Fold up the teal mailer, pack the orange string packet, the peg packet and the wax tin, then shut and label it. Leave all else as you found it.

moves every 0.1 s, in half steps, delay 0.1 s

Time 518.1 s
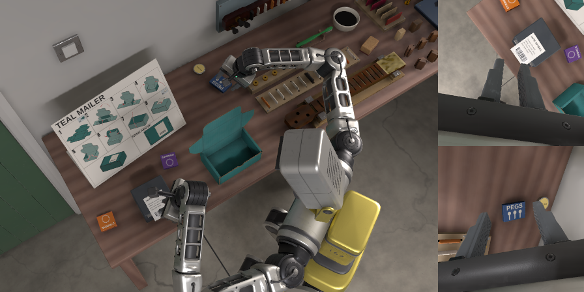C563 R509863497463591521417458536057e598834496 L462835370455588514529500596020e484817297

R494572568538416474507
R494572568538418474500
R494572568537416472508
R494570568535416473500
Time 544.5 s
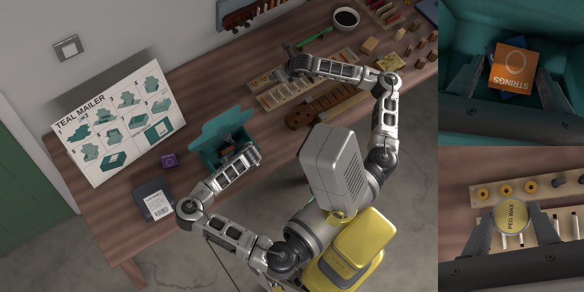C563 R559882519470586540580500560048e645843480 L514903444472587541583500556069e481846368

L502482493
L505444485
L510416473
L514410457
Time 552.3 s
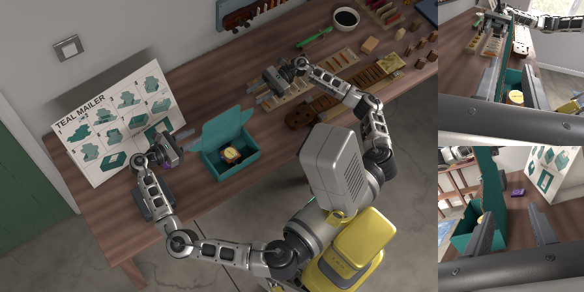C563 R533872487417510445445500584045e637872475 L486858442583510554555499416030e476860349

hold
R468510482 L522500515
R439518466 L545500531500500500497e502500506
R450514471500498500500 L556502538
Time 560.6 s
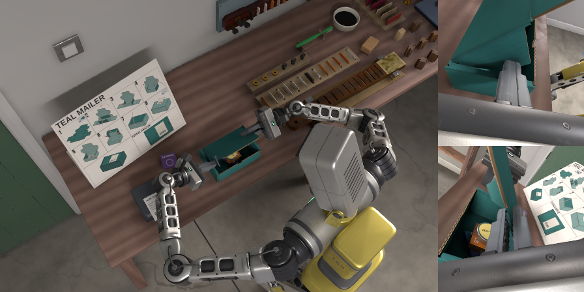C563 R524877448413508451460429559007e642884467 L499887427574543551558496419000e474862329

L494452494471460485500
L507450502469460483500
L506450500469460483500
L508450499469458483500e498454482
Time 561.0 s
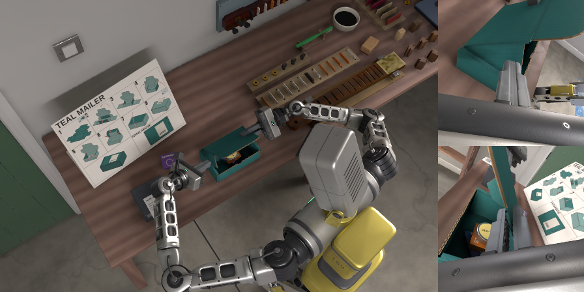C563 R524877448413508451460430559007e642884467 L495879425565547560575477438000e474855320

L508450499467458484500e498454484
L508450499467460484500e498456494
L512454504469460483500
L537470521469458483500
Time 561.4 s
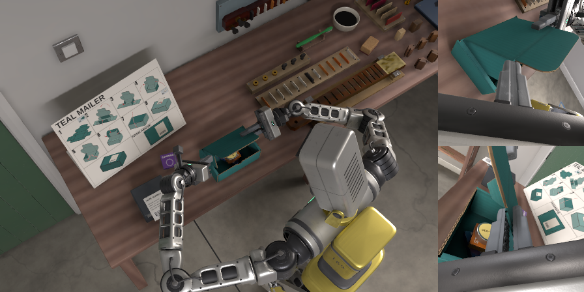C563 R524877448413508451460430559007e642884467 L497867424550556566585455474000e473846317

L563488539467456484500
L577496549466456482500
L579498551466456482500
L579498549466456482500e506442595
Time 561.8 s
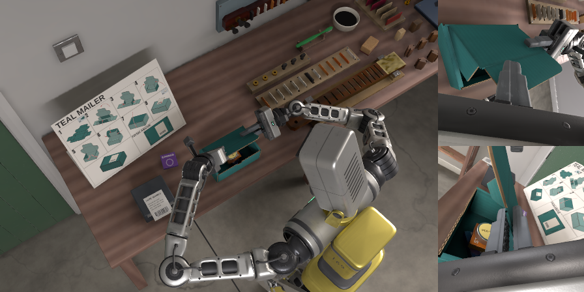C563 R524877448413508451460430559007e642884467 L508863431536567565582444512000e472837326

L574498546469458483500e514442595
L546500528481472490500
L516500509492488496500
hold
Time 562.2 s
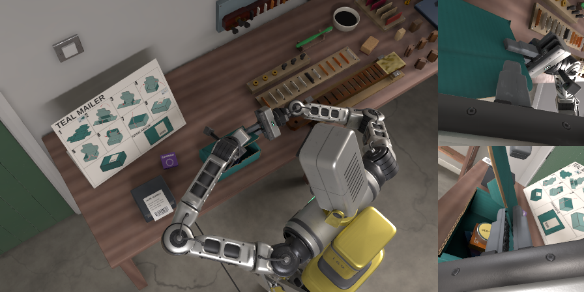C563 R524877448413508451461430559007e642884467 L522862440527576559568442544000e474827344

hold
L509514488
L515526478
L518530472499500498500
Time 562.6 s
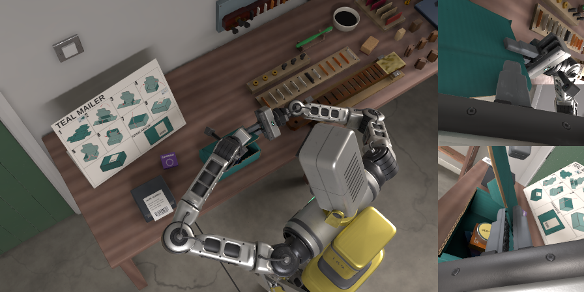C563 R524877448413508451460430559007e642884467 L523863439526577559567442546000e474827344

L517530475
L515536478
L514540480
L510544486
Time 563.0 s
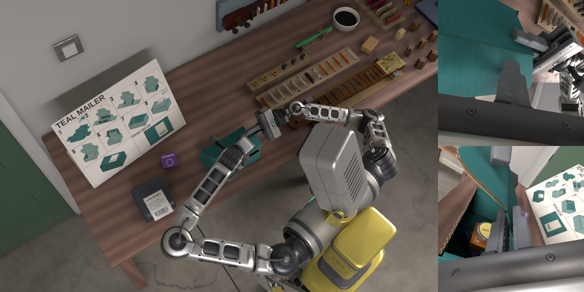C563 R524878447414508449459428557007e642884467 L525868436526576560567441545000e473829341

L504544494
L498542501
L498544505
L493540511
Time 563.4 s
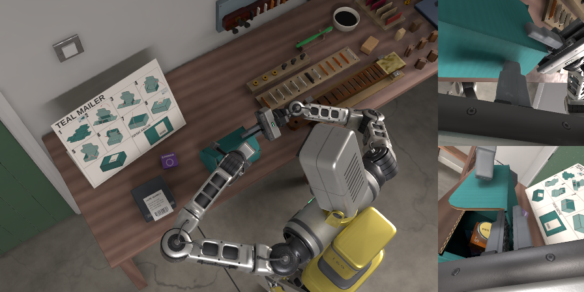C563 R524878447414509450460428557007e642884467 L526875434526576560567441545000e473833341

R499496503499502503500 L490534514
R504504494510500509500 L496532506e500506506
R508512487521498518500 L501532496
R509518484526498520500 L504528492
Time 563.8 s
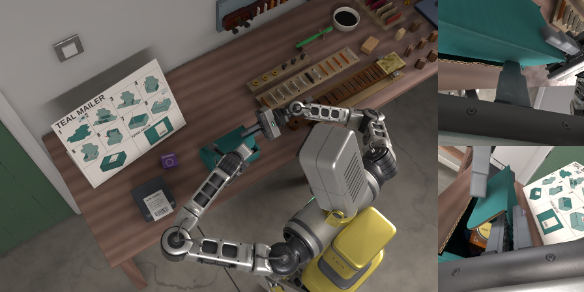C563 R524878448413509452462426556007e643884467 L525882436527576559567441545000e473835342

R507522485526498520500 L502524495
R508524487528498520500 L502520495
R506524487526498519500 L502518495
R506516492517498513500 L499512498
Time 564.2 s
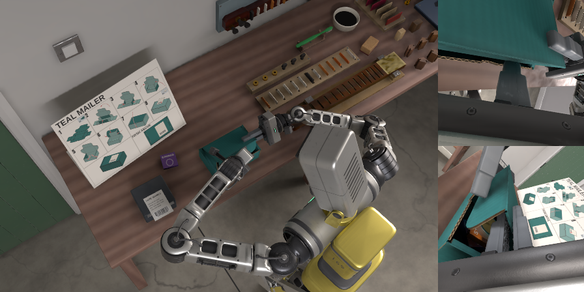C563 R525882446412505453474412539007e645890462 L526887434527577558567442546000e472837342

R502508495
L497500503
hold
L498498501
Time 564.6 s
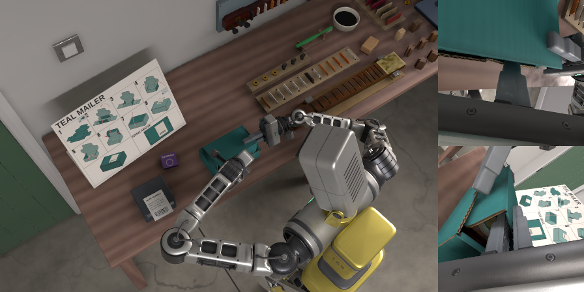C563 R526884445412504454479408532007e645892460 L527889434527577558567442546000e472838342

L504486492
L509470482
L502446480
L487434488
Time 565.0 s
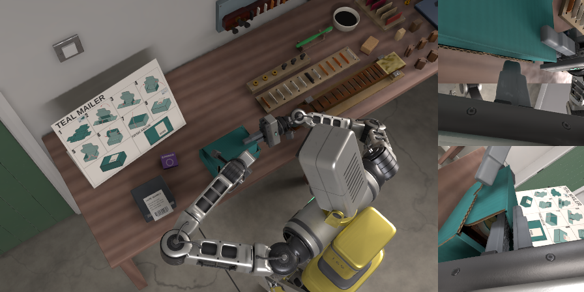C563 R526884445412504453478408532007e645892460 L528886432527577558567442546000e472837340

L467456509
L451488530e500496500
L444506539e501502508
L449510537
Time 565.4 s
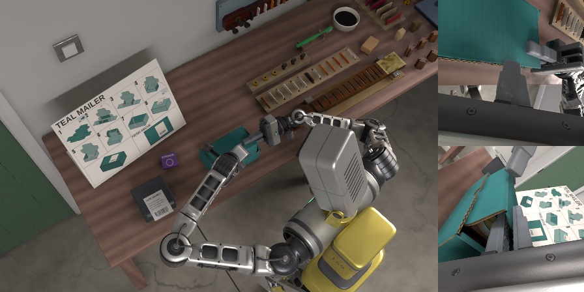C563 R526884445412504453478408532007e645892460 L520878434527577558567442546000e472834338

L471518519
R500498500498500501521 L494524500
R498494501 L502518495
R499490504
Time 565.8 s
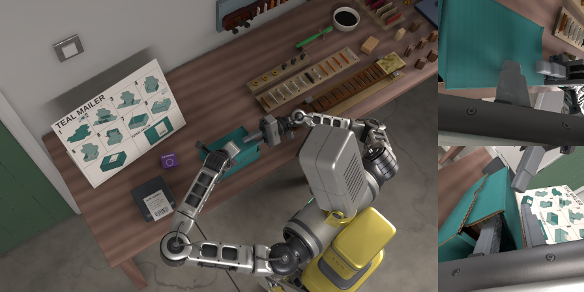C563 R526884445412505453478408533028e645892460 L515881437527576559567441545000e472835339

R513492512501500502500
R531496521
R538500525
R539500527
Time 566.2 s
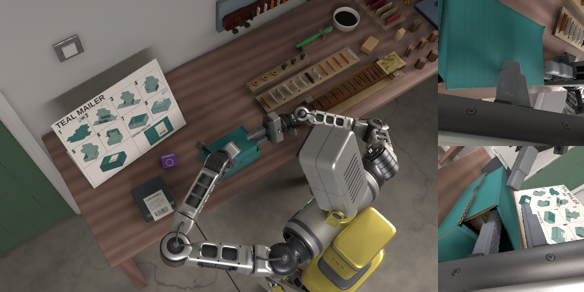C563 R529883447412504453478408532028e647891460 L515881437527576559567441545000e472836339

R537500527
R537498527500500500486 L501506497
R528478531e524476507 L504516492
R525456540500500500474 L507526489
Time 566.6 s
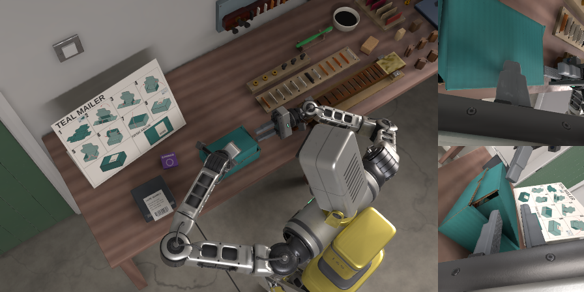C563 R538882454412504453479408532014e654890459 L515882437527576559567441545000e472836339

R540448554 L506530487500500500500
R557456560 L507532489
R544474542 L506528492
L504524494
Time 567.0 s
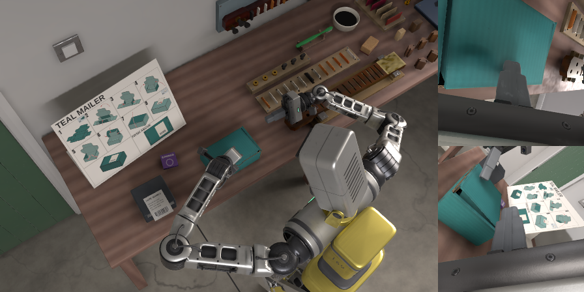C563 R547872465412504453479408532000e660882461 L517888435527576559567441546000e472838337

L503520497
L501518497
L501512497
hold
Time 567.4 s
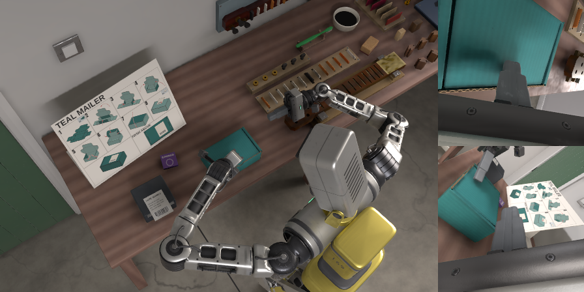C563 R548872465412504453479408532000e661881461 L517891434527576559567441545000e472840337

hold
hold
L497474497
L488444489497498499510
R500498500 L466446470504490492509
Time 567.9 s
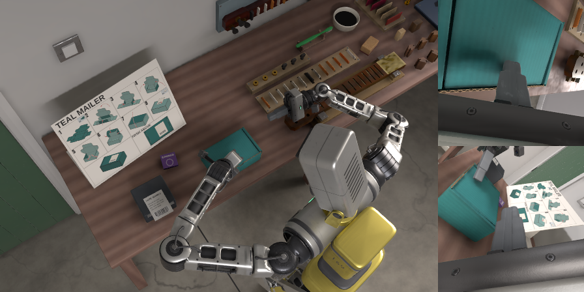C563 R548872465412504453479408532000e661881461 L517890434527576559567441546000e472839337

L445476445507480485514
L432496433509474478500
R500500500 L429498432509474478507
L431498431509476478500
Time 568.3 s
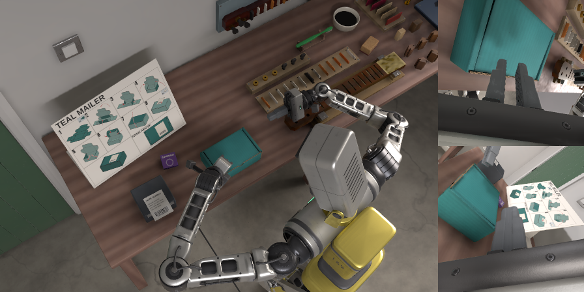C563 R548872465412504453479408532000e661881461 L507883424526571565555433551014e473840319

L431498431509476478507
L431498431508476476500
L431498431508478476507
L431498431510478475500
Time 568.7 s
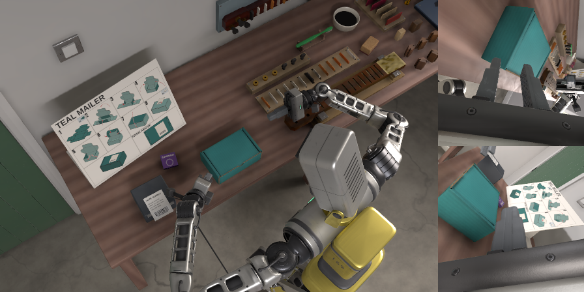C563 R548872465412504453479408532000e661881461 L494882411525563573536424554028e481843297

L431498431510478473507
L429498432510480473500
L431498431510482473507
Re498500501 L431498431510482473500e532502465
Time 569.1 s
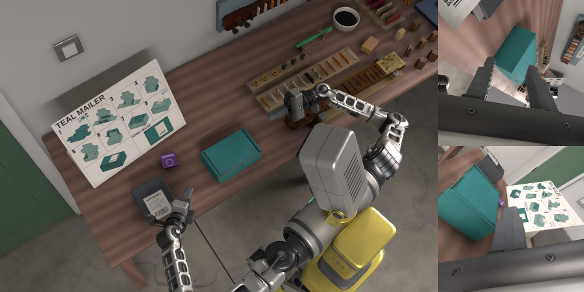C563 R548872465412504453479408532000e661881461 L477882395524552582509415551042e490843283

L431496431509482471507
L431494431511482471500
L436498433510484473500
L460498459507490483500
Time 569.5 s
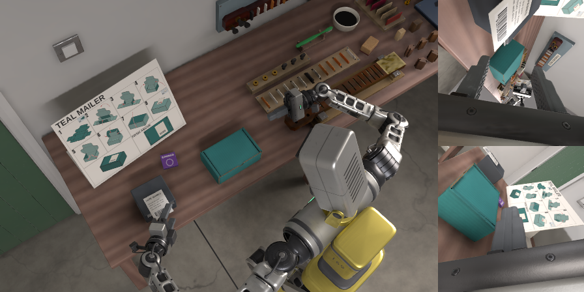C563 R548872465412504453479408532000e661881461 L464881382522542588487412546056e496843277

L486500486
hold
hold
hold
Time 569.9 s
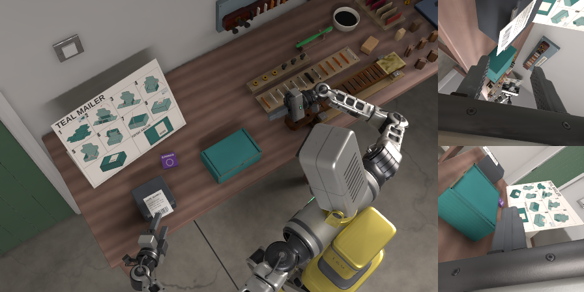C563 R548872465412504453479408532000e661881461 L457881374521536591476412541056e497843276

hold
L505538509500504500476
L507570514500506500474
L499556522
L490520525
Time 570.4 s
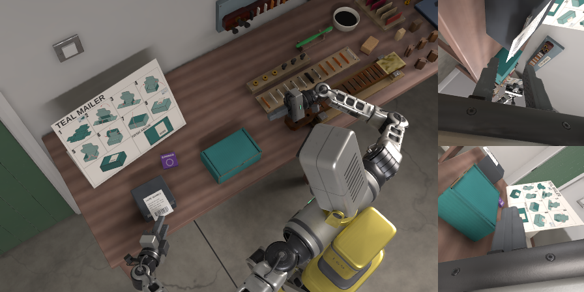C563 R548872465412504453479408532000e661881461 L458888376523536590477412541030e494843279

L485500529
L486498526500500500490
L491492516
L496488506
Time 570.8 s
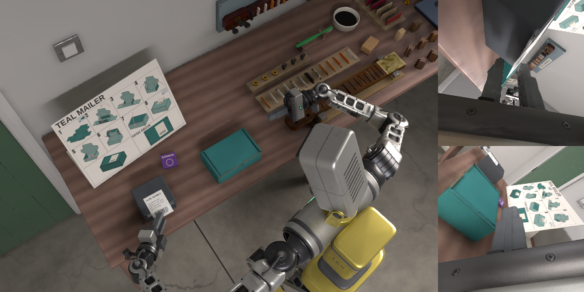C563 R548872465412504453479408532000e661881461 L456890381523536590477412542020e490844284

L500490500
hold
hold
L500500500500500500480
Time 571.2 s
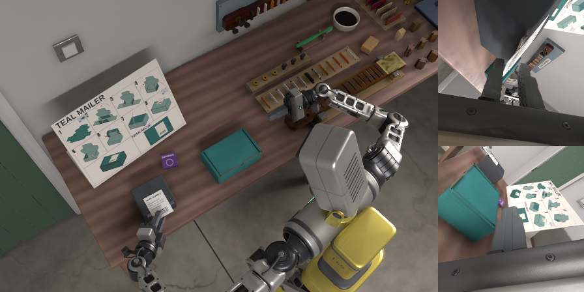C563 R548872465412504453479408532000e661881461 L455889382523536590477412542020e490844284

hold
hold
L501512497
hold
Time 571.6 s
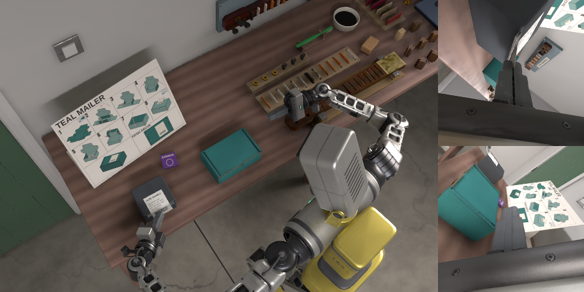C563 R548872465412504453479408532000e661881461 L455887382523535591477411540000e490844284

hold
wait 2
L501500497
L499488498
L500476500
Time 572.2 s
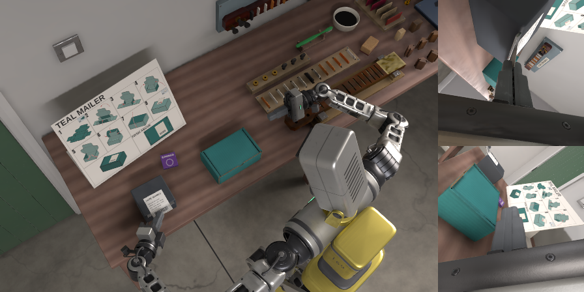C563 R548872465412504453479408532000e661881461 L455887382523536591477412541000e490844284

L500470500
L499470503496500499500
L496468506492500496500
L496468508492500494500
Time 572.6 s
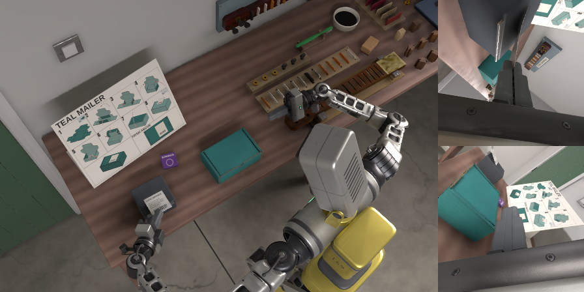C563 R548872465412504453479408532000e661881461 L455881383523538590476413543000e491843283

L498468505492500494500
L501462497489500493500
L507456489485502493500
L509454484484500491500
